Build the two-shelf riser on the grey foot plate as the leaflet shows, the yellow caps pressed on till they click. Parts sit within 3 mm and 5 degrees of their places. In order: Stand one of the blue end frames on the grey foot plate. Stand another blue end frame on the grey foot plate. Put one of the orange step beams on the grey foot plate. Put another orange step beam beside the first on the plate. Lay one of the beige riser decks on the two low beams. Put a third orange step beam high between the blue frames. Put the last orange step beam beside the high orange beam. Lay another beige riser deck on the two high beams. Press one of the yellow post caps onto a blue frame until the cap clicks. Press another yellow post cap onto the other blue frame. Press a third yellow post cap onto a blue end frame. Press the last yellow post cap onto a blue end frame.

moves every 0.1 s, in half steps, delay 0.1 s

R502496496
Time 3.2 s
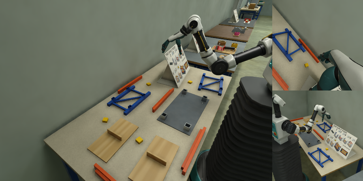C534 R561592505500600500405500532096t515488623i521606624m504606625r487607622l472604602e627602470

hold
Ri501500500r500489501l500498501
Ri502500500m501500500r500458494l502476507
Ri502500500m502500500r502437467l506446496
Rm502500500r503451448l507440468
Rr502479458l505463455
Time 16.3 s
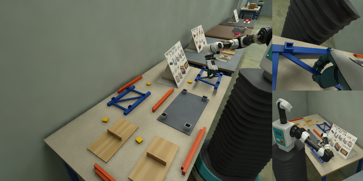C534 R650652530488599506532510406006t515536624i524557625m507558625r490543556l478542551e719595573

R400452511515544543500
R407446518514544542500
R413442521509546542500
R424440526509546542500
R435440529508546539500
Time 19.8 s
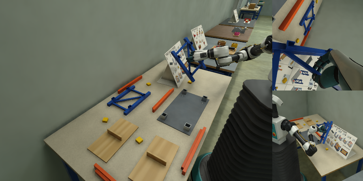C534 R597613516460545580410498457006t516536624i524558625m507557625r490543556l478542551e707602516

B520568500
B520569500
B520568500
B520567500
B519565500
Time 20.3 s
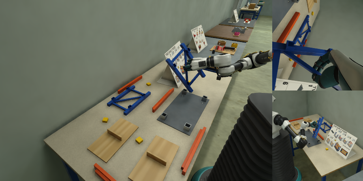C534 R582613480461545580410498457006t516536624i524558625m507557625r490543556l478542551e692602480

B518562500
B517559500
B515555501
B513548501
B513543500
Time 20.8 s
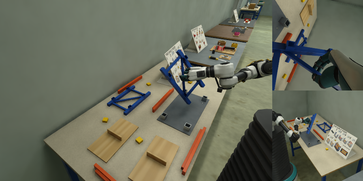C534 R569613448460545580410498457006t516536624i524558625m507557625r490543556l478542551e680602451

B511537500
B509530500
B507523500
B505516500
B502508500
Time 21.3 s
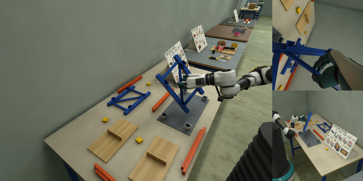C534 R562613432461545580410498457006t516536624i524558625m507557625r490543556l478542551e674602436

hold
hold
hold
hold
hold
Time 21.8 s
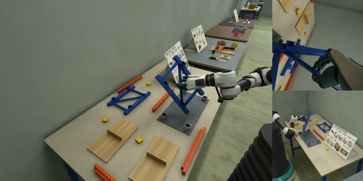C534 R563613432460545580410498457006t516536624i524558625m507557625r490543556l478542551e674602435

hold
hold
hold
hold
R502502510496510509500e502464519
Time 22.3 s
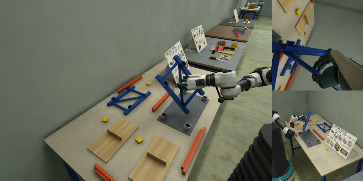C534 R562613431460545580410498457006t516536624i524558625m507557625r490543556l478542551e674602435

R506506525491522520500e506450525
R514512542489532528500e516502494
R523516555488542530500e522556462
R536516565489550528500e515550467
R546510572491556524500
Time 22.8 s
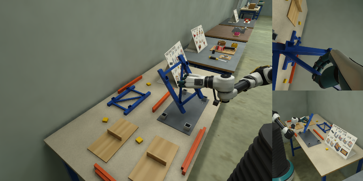C534 R567617442473546585404476482006t516536624i524557625m507557625r490543556l478542551e677605433

R557510580495558520500
R566508586500560513500
R574506588507560508500
R582504589513560506500
R587498587520558505500
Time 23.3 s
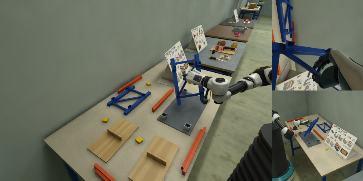C534 R583620463507546588411463527006t515536624i524557625m507557625r490543556l478542551e677600436

R588492585525554503500
R591490580530552503500
R586490571534548503500
R564504548527536499500
R538516522517522497500
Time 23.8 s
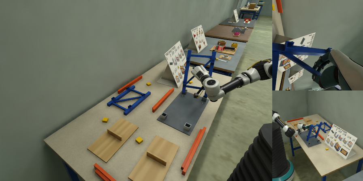C534 R609619486549526583435447555006t515536624i524557625m507557625r490543556l478542551e677598437

R517512506508510497500
hold
hold
hold
R498498499
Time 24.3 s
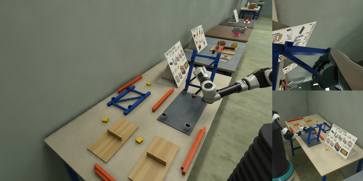C534 R612622488555522581438445557006t515536624i524557625m507557625r490543556l478542551e678603434

R498500499505502503500
R496504498508506506500
R495506497506506505500
R495506497
R498502499
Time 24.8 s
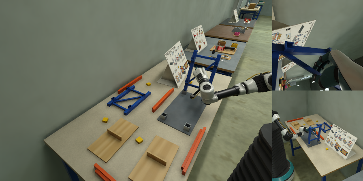C534 R612624488557520580442441556006t515535624i524556625m507557625r490543556l478542551e676610429

R502500501
R505496504
R506496505
R505498504
R500500500503500499500
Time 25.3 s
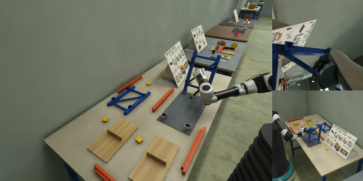C534 R613625489557520580442441556006t515536624i524556625m507557625r490543556l478542551e677609430

R496500494
R495498491504500497500
R494496489506500496500
R493496488507500494500
R491496487507500494500
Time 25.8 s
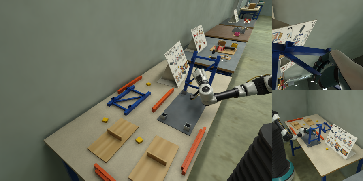C534 R612625488557516580441441554006t515536624i524556625m507557625r490543556l478542551e676613427

R490496489507500494500
R492496489507500494500
R493498488507498494500
R493496488507498494500
R493498488507500494500
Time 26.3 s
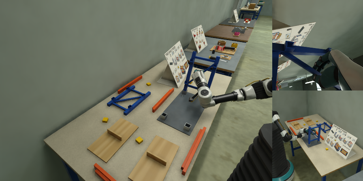C534 R610626486557509581438440551006t515536624i524556625m507557625r490543556l478542551e675617423

R492498489506500496500
R493500488506500496500
R493498488506500496500
R493500488506500496500
R492502489504500495500
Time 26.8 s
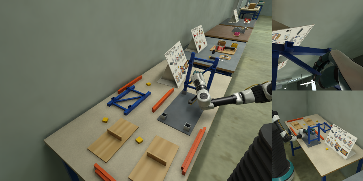C534 R608626483558502581436440547006t515536624i524556625m507557625r490543556l478542551e673621420

R493502490504500495500
R496504494
R499506497
R501506498
R501506498i497489495
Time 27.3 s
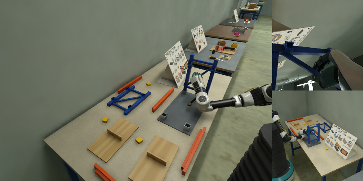C534 R607628482558499581434440546006t515536624i524556625m507557625r490543556l478542551e672624418

R499508497
R499508497
R499506497
R499506497
R499504497
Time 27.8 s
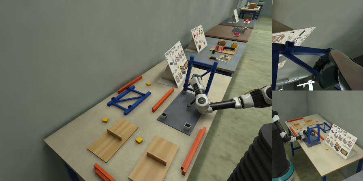C534 R608632482558499581434440546006t515536624i523557625m507557625r490543556l478542551e671625416

hold
hold
R498496499500500500500
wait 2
R499496497
R499498497t502520492i499490496m499490495
Rt501508498i500496499m500496499
Rt500499500i500501500m500501500
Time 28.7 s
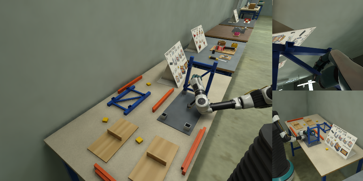C534 R607632482558499582434440546008t514535624i523558625m506558626r490543556l478542551e671625416

Rt500497500i499503500m500503500
Rt500496500i500504500m500504500
Ri500503500m500503500
Rm500503500r500499502l500499501
Rr500500504l500500503
R496496494t500495500i500504500m500505499r500499505l500499504
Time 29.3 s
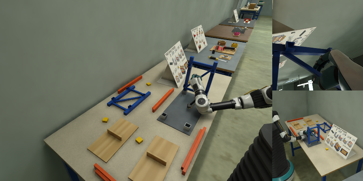C534 R608632482558499582434440546016t514531624i523562625m506563626r490542557l478541552e671625416

R482494476498500504500t501494500i501506500m500505499r500499503
R464492454494498508500m500504500r500497504l501497504
R440494450481498522500l501498503
R423498457468496536500r500499503l501499503
R412502472459496545500r500500502
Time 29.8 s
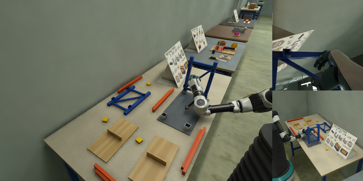C534 R599632474556513582441438551028t515526624i524568625m506568625r490540563l479538558e662632408

R412506485456496546500r500500502
R421510503453500544500
R435514516453502540500
R456516523460502530500
R476514524469504519500
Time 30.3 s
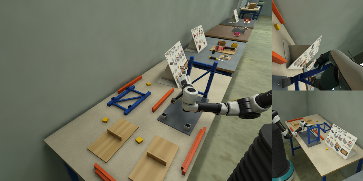C534 R578637474542563566463445575028t515525624i524568625m506568625r490540566l479539559e643632406

R491506515482504509500
hold
hold
R502496496500498500500
hold
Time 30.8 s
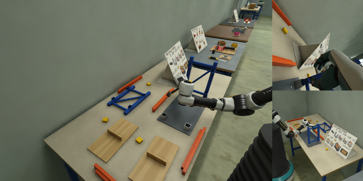C534 R576640476539572558468452582028t515525624i524568625m506568625r490540566l479539559e641631408

R501498498500500500500
B502498503
R501496498 B510492515
B522484530
B533477544
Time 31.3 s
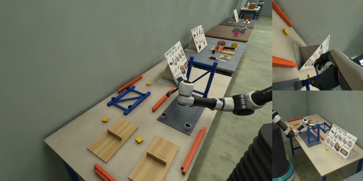C534 R570639475536572559466452580028t515525624i524568625m506568625r490540566l479539559e633630412

B538473552
B540472556
B537475551
B530480541
B517488524
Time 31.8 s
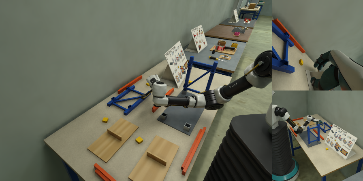C534 R521641473526572564451453573028t515525624i524568625m506568625r490540566l479539559e599631421

hold
hold
hold
hold
hold
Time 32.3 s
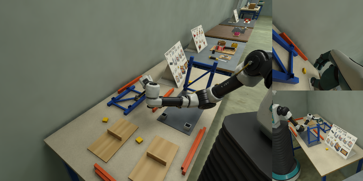C534 R517639470523572565449452571028t515525624i524568625m506568625r490540566l479539559e596631421

hold
hold
hold
hold
hold
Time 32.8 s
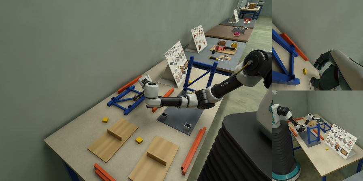C534 R515640471524572565449452571028t515525624i524568625m506568625r490540566l479539559e596631421

R484502501489502506500
R463508507475506510500
R444514511464508516500
R435518511455510521500
R429520511449510525500
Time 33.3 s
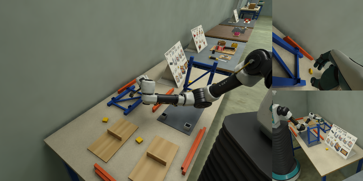C534 R507643472520585549456463582028t515525624i524568625m506568625r490540566l479539559e585626421

R429520511449510525500
R436516510451510524500
R443514509454510523500
R463526505466508517500
R482536500481504511500
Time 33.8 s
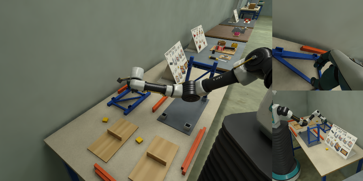C534 R491649474505599509468493594028t515525624i524568625m506568625r490540566l479539559e573617423

R495528497492502507500
hold
hold
hold
hold
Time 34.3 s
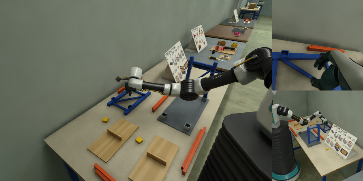C534 R487655473500600500470500595028t515525624i524568625m506568625r490540566l479539559e572616423

hold
R504494500
hold
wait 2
R504522497m500499500
R503546499t500506499i499497500m500496499r500501500
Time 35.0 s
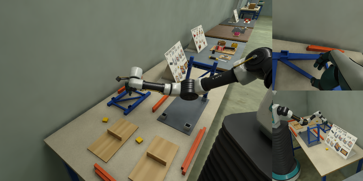C534 R488655474500600500470500595028t515525624i524568625m506568625r490540566l479539559e572616423

R503558499t500500501i499500500m500499500
R503548499500500500500t500507499i499497499m500497499r500501499l500501499
R504534497t500501500i500498500m500499500r500500501l500500501
R504514497t500507498i500496499m500496499r500499500l501500500
Rt500499501i501499501m500500501r500500501l500500501
